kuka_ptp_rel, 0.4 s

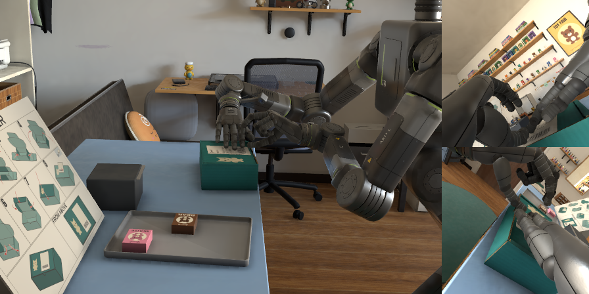R joints 37 30 -25 86 89 -89 -66, 452 -162 894, -1 27 -96, -7 96 27, 29, tips 56 104 74, 27 143 97, 5 152 103, -17 144 99, -40 123 85. L joints 28 5 -80 105 -72 -91 80, 420 -73 969, 88 10 -47, -46 -9 -88, 33, tips 15 -23 124, 23 -71 126, 6 -71 125, -10 -41 65, -21 -40 59. Torso joints 324. Base. Camera 456 1342 1341, 2 -96 -27, -100 -3 3

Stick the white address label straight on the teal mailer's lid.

R: PTP_REL {A1 -1.38, A2 -0.51, A3 -0.41, A4 -1.70, A5 -0.79, A6 1.25, A7 -2.53}
R: GRIP(29.4)
R: SET_middle({middle_x -0.6, middle_y 0.9, middle_z -0.6})
R: SET_ring({ring_x -0.1, ring_y -3.1, ring_z 3.5})
L: PTP_REL {A1 0.01, A2 0.07, A3 0.04, A4 0.05, A5 0.05, A6 0.03, A7 0.03}
L: GRIP(33.1)
